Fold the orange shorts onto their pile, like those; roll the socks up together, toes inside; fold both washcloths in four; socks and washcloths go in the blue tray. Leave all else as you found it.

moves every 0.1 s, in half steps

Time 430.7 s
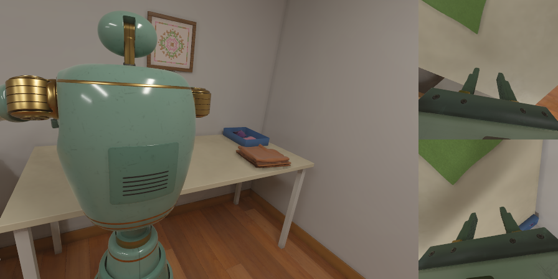C518 R413607565536583541485461591051e457535522 L338603496498600503566503425040e317552424

R480510477479478517500 L517516543504510503500
R480510477479478517500 L517516543505510502505
R480510477480480514500 L517516543504510503500
R480510477480480514500 L517516543504510503500
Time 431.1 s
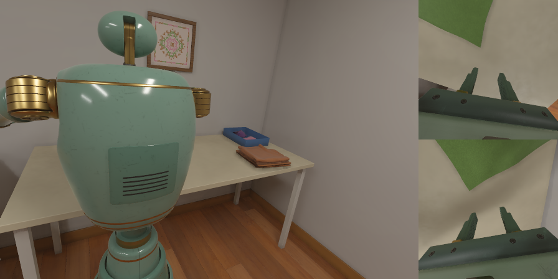C518 R408610560520592533474473593051e463535525 L342607506497600505560506420045e322555432

R480510477479478517500 L517516543504510503500
R480510478479478517500 L517516543504510503505
R480510477480480514500 L518516545504510503500
R479510475480480514500 L518514545504510503500
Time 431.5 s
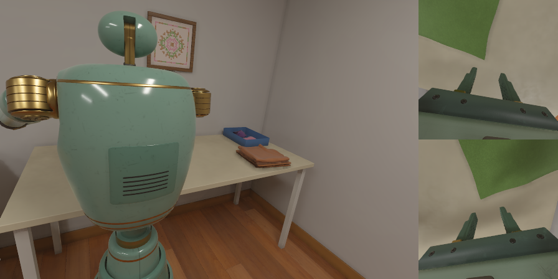C518 R404612555505598520461484591051e468538526 L345611515496600507553508416050e329557440

R481510476481480516500 L517514543504510503500
R482506478481480516500 L517514539504510503500
R488504486 L510508524
R497500495497496504500 L502500508503502501503
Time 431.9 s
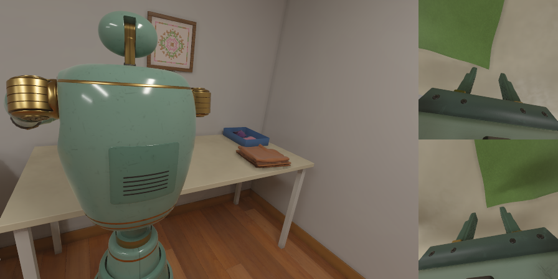C518 R401614551495599510452489587051e471542527 L348614522495600508548510413052e336558447

L500498500
hold
hold
R500500500
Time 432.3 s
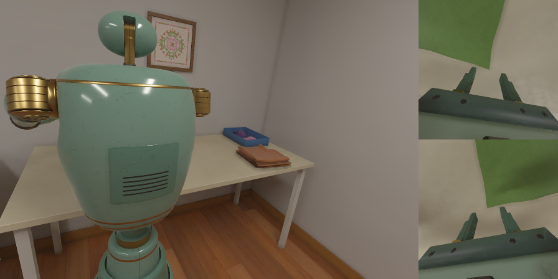C518 R401614551495599510452489587051e471542527 L348614522495599509548510413053e335558446

hold
hold
hold
R500526504499500498500 L495526503500500500497
R498554510497500499500e479526488 L489554505499500498500
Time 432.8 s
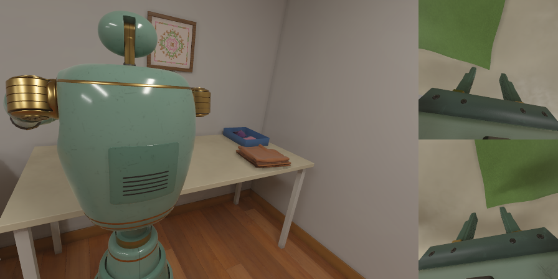C518 R401616552495599509452489587051e470543526 L347616522495599509548511413050e336559446

R496566511497500499500 L487566506
R496564511499500498497 L487566506
R496562511 L489566505497500499500
R496558511500500500500 L487560506
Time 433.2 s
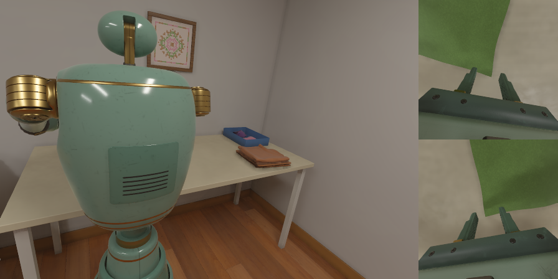C518 R400630554496600507452492587048e464551522 L345630524496600507548508413050e342564449

R498544505 L493544504500500500497
R498524501 L498526501503500501497
R500514500 L500516500
R500512500 L501514497500500500500
